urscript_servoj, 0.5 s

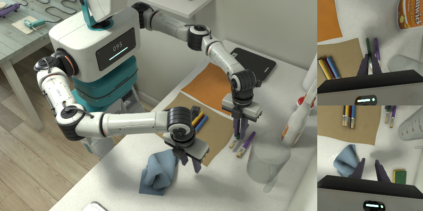R joints 98 25 -87 59 -81 90 -56, 612 -155 1002, 8 18 -98, 100 2 9, 39. L joints 92 3 -84 35 -98 88 -57, 661 98 945, 14 0 -99, 99 2 14, 12. Torso joints 339. Base. Camera 864 -595 1837, -44 51 -74, 77 64 -3
servoj([1.7144, 0.4357, -1.5165, 1.0370, -1.4184, 1.5631, -0.9856]) # right
rq_move(177) # right
servoj([1.6032, 0.0564, -1.4629, 0.6156, -1.7183, 1.5398, -0.9992]) # left
rq_move(231) # left
set_torso([0.339])
set_base([0.000, 0.000, 0.0000])

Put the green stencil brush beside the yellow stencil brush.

servoj([1.6254, 0.1852, -1.4389, 0.9832, -1.6682, 1.6571, -0.7537]) # left
rq_move(255) # left
set_base([0.000, 0.000, 0.0002])
